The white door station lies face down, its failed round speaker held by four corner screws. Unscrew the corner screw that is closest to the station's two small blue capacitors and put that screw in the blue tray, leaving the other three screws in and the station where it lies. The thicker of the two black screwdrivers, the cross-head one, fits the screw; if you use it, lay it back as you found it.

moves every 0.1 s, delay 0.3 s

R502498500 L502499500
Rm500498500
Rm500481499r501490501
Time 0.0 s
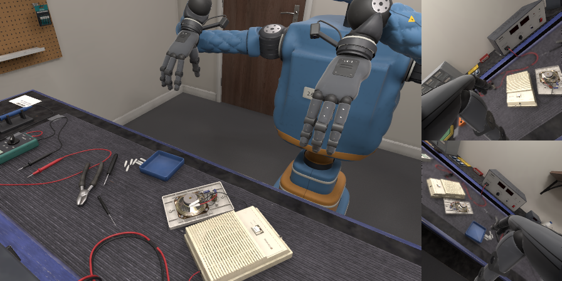C534 R483581457500600500444500417096t517487622i529606624m506607625r482607621e482574542 L554572368500600500556500583096t517513622i529394623m506393625r482393621e640553379

R501499501m500456486r504458495
Ri500499500m500445464r505437468
Rm500459457r504449449
Rr501477454
hold
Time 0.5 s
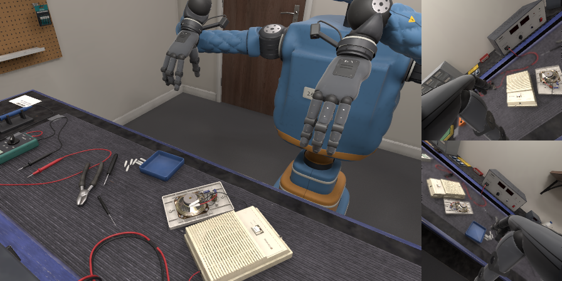C534 R482582457500600500444500417086t517487622i529606624m506573617r485578620e482574542 L554572368501600500556500583096t517513622i529394623m506393625r482393621e640553379

Rm500499494r500500492
Ri500499501m500500495
R495501497499504499500t500506502i499489502 L506498502
R484505492497511498500t500511502i498484500 L513498504
R477508488496516498500t500512501 L518497506
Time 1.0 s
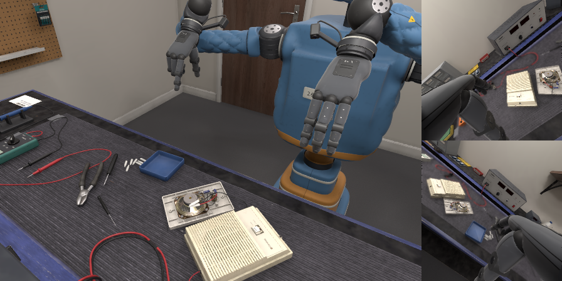C534 R482582457500600500444500417071t517487622i529605624m506544578r487540567e482574542 L554572368501600500556500583096t517513622i529394623m506393625r482393621e640553379

R475508488496517497500t500511499i499490492 L521497507
R475508488496517497500t500509494i499489486 L523497507
R475508488496517498500t500512487i499489486 L524497507
R475508488496517498500t500512486i499490492 L524497507
R475508488496517498500t500511489i499490497 L524497507
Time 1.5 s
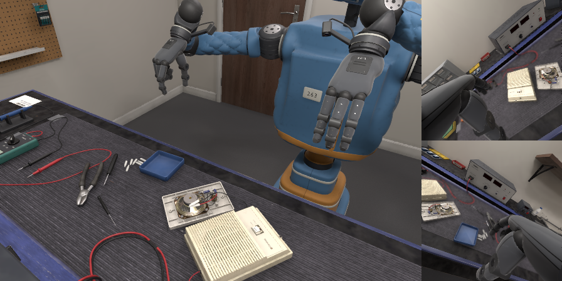C534 R472585451505600494426499433046t517502623i527585620m506544575r487540567e481577539 L562571371500600500556500583096t517513622i529394623m506393625r482393621e646554377

R475509488496517497500t500510495i499495500 L525497508e521497498
R475509488496517497500t500510499i499495500 L524497508e524490499
R476508488496517498500t500504500i500497500 L524497508e523493500
R476507488496517498500 L524497508e519498500
R476508488496517498500t500501500 L524497507
